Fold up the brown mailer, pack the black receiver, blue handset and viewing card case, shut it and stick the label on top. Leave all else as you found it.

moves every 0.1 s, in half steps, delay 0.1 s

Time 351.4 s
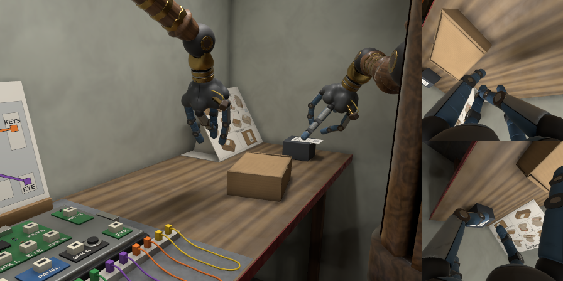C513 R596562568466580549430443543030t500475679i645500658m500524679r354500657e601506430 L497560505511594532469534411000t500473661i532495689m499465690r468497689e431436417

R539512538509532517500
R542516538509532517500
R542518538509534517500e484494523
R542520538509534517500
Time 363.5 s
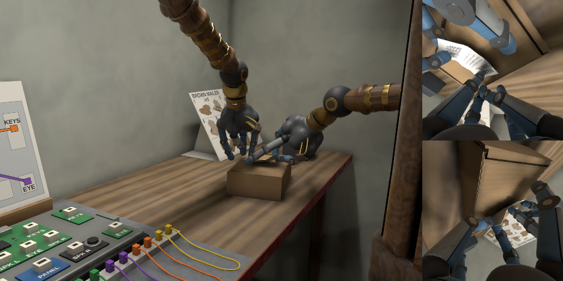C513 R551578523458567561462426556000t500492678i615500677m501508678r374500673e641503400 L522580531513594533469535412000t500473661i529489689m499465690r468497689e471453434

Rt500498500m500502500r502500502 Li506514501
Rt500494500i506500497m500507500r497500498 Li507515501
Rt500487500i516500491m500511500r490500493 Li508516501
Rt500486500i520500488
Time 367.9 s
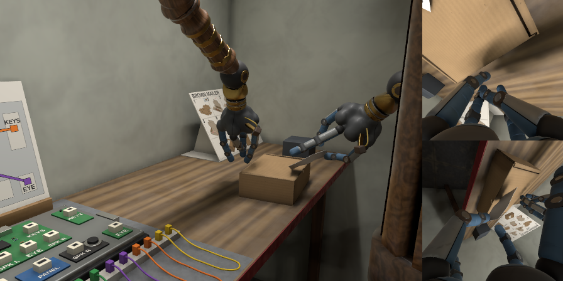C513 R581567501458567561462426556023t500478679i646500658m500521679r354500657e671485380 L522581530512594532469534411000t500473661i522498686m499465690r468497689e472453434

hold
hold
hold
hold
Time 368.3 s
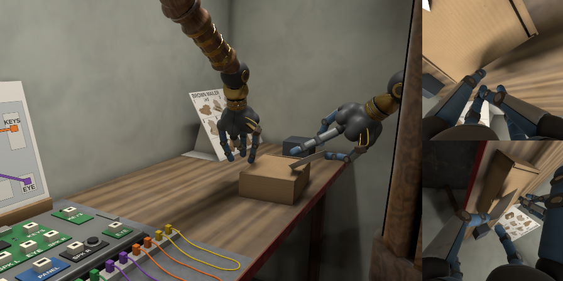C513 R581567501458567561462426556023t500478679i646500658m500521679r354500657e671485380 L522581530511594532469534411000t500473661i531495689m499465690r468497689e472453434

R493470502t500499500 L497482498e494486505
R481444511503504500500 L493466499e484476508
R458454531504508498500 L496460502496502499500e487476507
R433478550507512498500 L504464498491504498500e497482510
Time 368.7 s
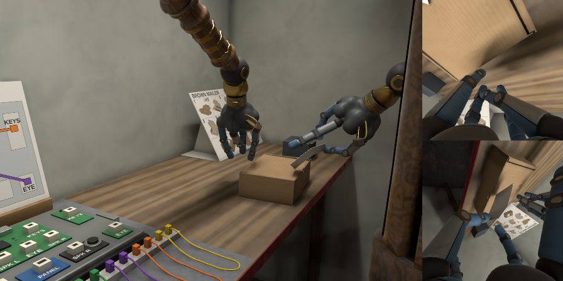C513 R579561502459567562463426556024t500477679i646500658m500521679r354500657e670485379 L522577531511594533469534411000t500473661i532495689m499465690r468497689e470450435

R426496556508514496500 L511472499491506498500e507486511
R433506550509514495500t500501500 L516476499491508498500
R455522531509510495500 L520480498488508499500
R476534512510506497500 L522482494488508499500
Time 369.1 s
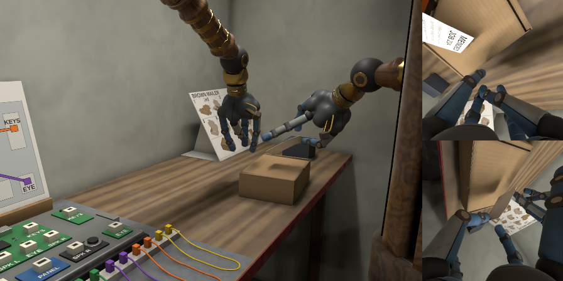C513 R564559514467564569466423555024t500477679i646500658m500521679r354500657e650497383 L524571531514596526465529411000t500473661i532495689m499465690r468497689e470447437

R487540497508502496500 L522482494488508499500
R495540491505500496500 L523484493488508499500
R497538490504500498500 L523490493488508499500
R499538492 L526498490491506498500
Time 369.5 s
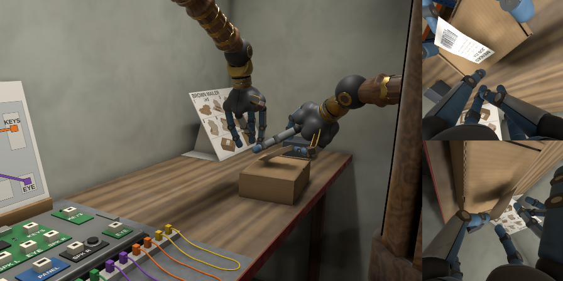C513 R561567516470561574465421551023t500478679i646500658m500521679r354500657e642500382 L529568530516597516460522411000t500473661i532495689m499465690r468497689e475446439

R499538492 L527510488494504498500
R499534492 L523518487
R499518494 L513512490
L505500494
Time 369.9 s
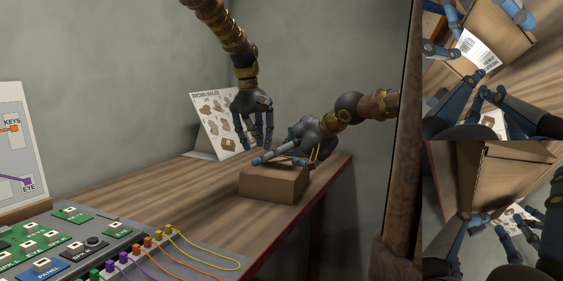C513 R561576515471560574465421550023t500478679i646500658m500521679r354500657e639500381 L534570528517598511457517411000t500473661i532495689m499465690r468497689e481448440

Rt500499500
R500498497
hold
hold
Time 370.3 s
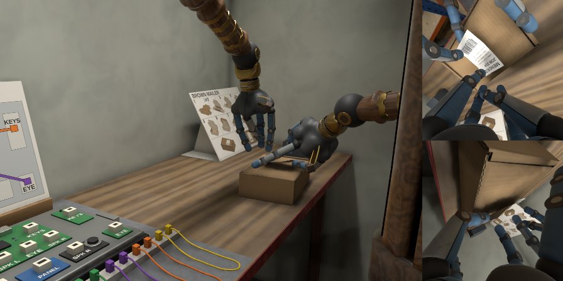C513 R561576514471560574465421550024t500477679i646500658m500521679r354500657e639501381 L535570528517598511457518411000t500473661i532495689m499465690r468497689e481448440

L498498496
hold
R500498497t500501500
hold
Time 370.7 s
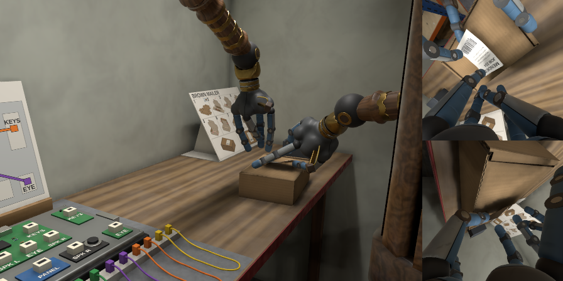C513 R561576514471560574465421550024t500477679i646500658m500521679r354500657e639501381 L535570528517598511457518411000t500473661i532495689m499465690r468497689e481448439

hold
L500518497
L500536497500498500500
L501534496
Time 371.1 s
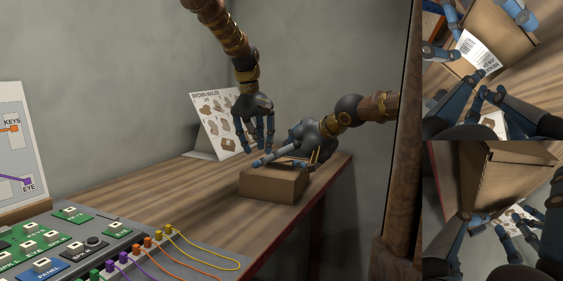C513 R561576514471560574465421550023t500478679i646500658m500521679r354500657e639500381 L535573528518598511457517411000t500473661i532495689m499465690r468497689e483450439

L500522497
R500498497 L500522497502500501500
L498520496
L499510494
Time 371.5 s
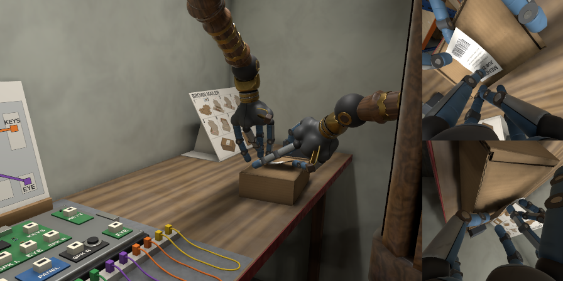C513 R561576514471560574465421550023t500478679i646500658m500521679r354500657e639501381 L535580528517598511458517411000t500473661i531495689m499465690r468497689e490454438

hold
hold
Li501501500
hold
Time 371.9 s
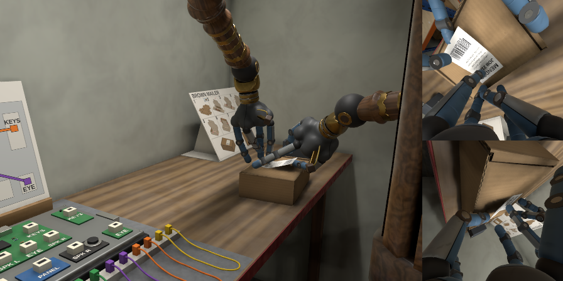C513 R561576514471560574465421550023t500478679i646500658m500521679r354500657e639501381 L535580528518598511458518411000t500473661i531494689m499465690r468497689e490455438

Li501501501
hold
Rt500499499
Li500502500
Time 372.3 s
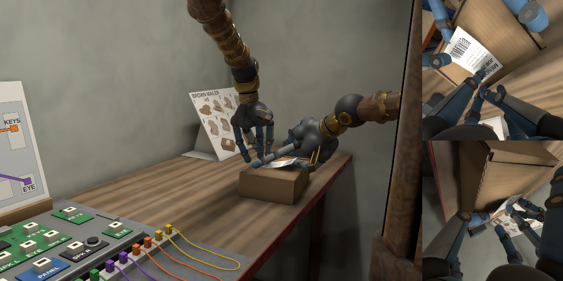C513 R561576514471560574465421550023t500478679i646500658m500521679r354500657e639501381 L535580528518598511458518411000t500473661i531494690m499465690r468497689e490455438

R504498495 Li498502499
R507498491
R509496489t500501500 Li502502500
R511496489 Li502502500
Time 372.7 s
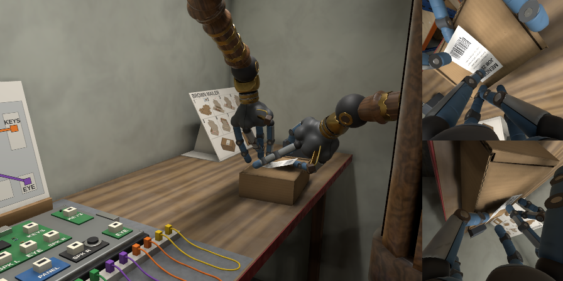C513 R561576514470560574465421550025t500476679i646500658m500521679r354500657e639500381 L535580528518598511458518411000t500473661i532494690m499465690r468497689e490455438

R511496489t500502500
R511498489
L497504498
R504498495t500501500
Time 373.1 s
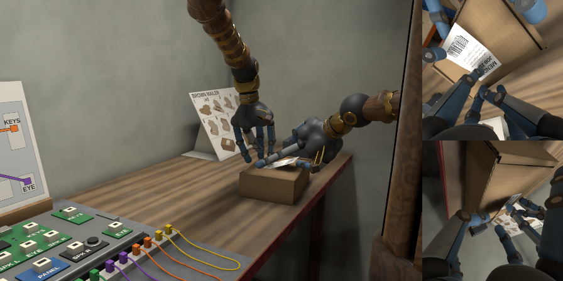C513 R564576512471560574465421550023t500478679i646500658m500521679r354500657e641499379 L535580528518598511458518411000t500473661i537494690m499465690r468497689e490455438

hold
Li496502499
hold
hold
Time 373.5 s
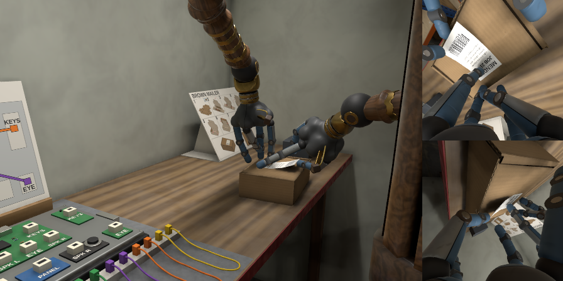C513 R564576512471560574465421550023t500479679i646500658m500521679r354500657e641499379 L535580528518598511458518411000t500473661i537495690m499465690r468497689e491455438

L496494495506498505500e478486506
L495482486514498505500i495501499e439474506
L495474484516498505500i495500499
R497498498 L495474484513500503500i498499500
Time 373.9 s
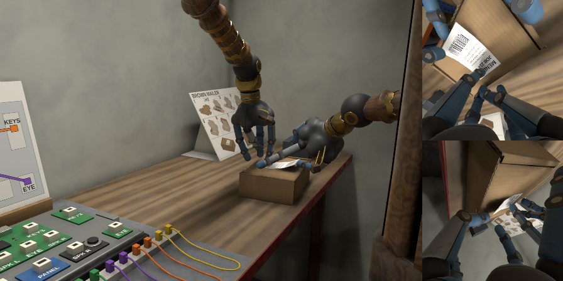C513 R564576512471560574465421550023t500479679i646500658m500521679r354500657e641499379 L535578527515597517458522412000t500473661i533496689m499465690r468497689e484452438

R494498501 L497484488507500501500i500499500
R492500504
R491502505 Li500499500
R491502505500498500500 L501500498
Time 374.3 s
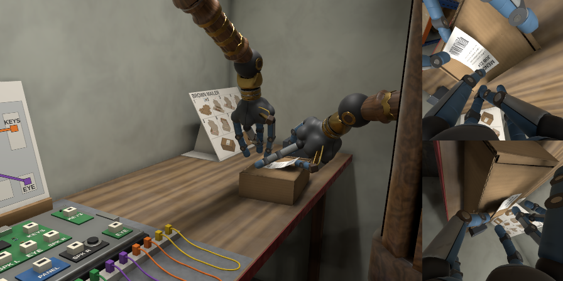C513 R562576513471560574465421550023t500479679i646500658m500521679r354500657e640500380 L534575525515596522459526413000t500473661i532495689m499465690r468497689e476448438

L500510497
R498498499 L498520496
L499524494
L499522494
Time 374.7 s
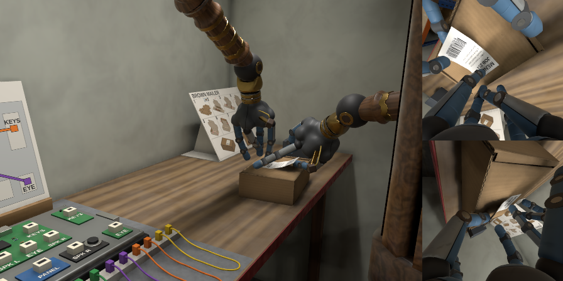C513 R562577514470560574465421550023t500479679i646500658m500521679r354500657e640500381 L534579525515597522459526413000t500473661i532495689m499465690r468497689e478450437

L498512496
L497512498
Li502502501
hold
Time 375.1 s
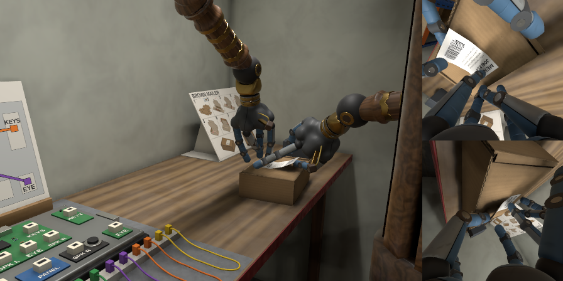C513 R562576514470560574465421550023t500479679i646500658m500521679r354500657e640500381 L534579525516596521459526413000t500473661i530493689m499465690r468497689e479452437

Li503502501
Li503502501
hold
Li504502501
R500498497 Li504503501
R505498494
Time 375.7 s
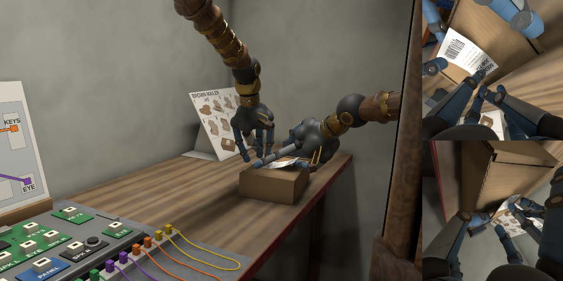C513 R562576514470560574465421550023t500479679i646500658m500521679r354500657e640500382 L534579525517596521459526413000t500473661i530494689m499465690r468497689e478452436

R510498490
R514498488 Li505503501
R514498488
R513498487
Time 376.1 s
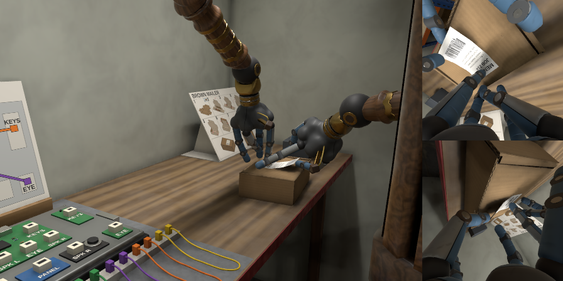C513 R564576512470560574465421550023t500479679i646500658m500521679r354500657e641499380 L534579525517596521459526413000t500473661i531494689m499465690r468497689e478452436

R511496489 Li505503501
R511498489
R511498489e512494494 Li506503501
R506498492e508496499
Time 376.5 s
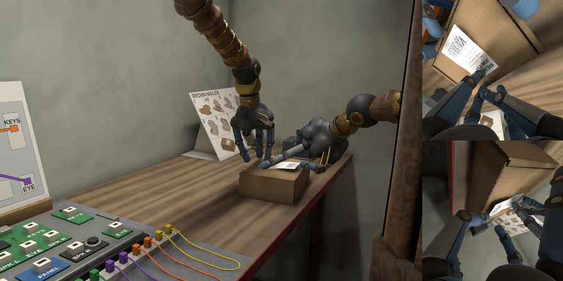C513 R566576510470560574465421550023t500479679i646500658m500521679r354500657e644498378 L534579525517596521459526413000t500473661i531494689m499465690r468497689e478452436

R502498497e502500501
Re499502502 Li504503501
Li503503501
R503496500t500497500m500503500
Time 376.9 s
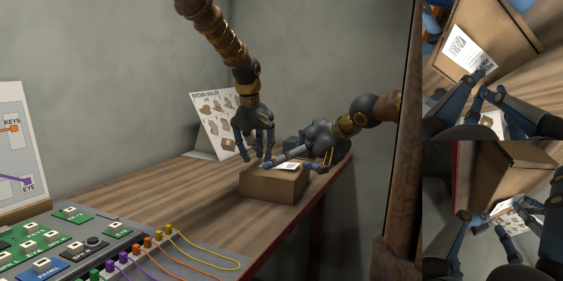C513 R568576509470560574465421550023t500479679i646500658m500521679r354500657e645498377 L534579525516596521459526413000t500473661i531494689m499465690r468497689e478452436

R528482507497502500500t500492500m500509500
R556468516494506501500t500487500m500514500
R564462532492508501500t500484500m500517500
R557462550490508500500t500483500m500518501e535496540 Li504504501
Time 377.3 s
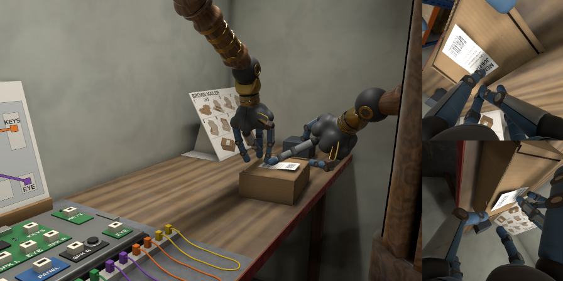C513 R574572511471562573466422553039t500470679i646500658m500528678r354500657e650496378 L534579525517596521459527413000t500473661i531494689m499465690r468497689e478452437

R548466568488510499500t500483500m500518501e517506556
R538468581487512500500t500483500m500518500
R535470585487512500500t500483500m500518500 Li504504501
R535470585487512500500t500483500m500518500 L499508494501500506500
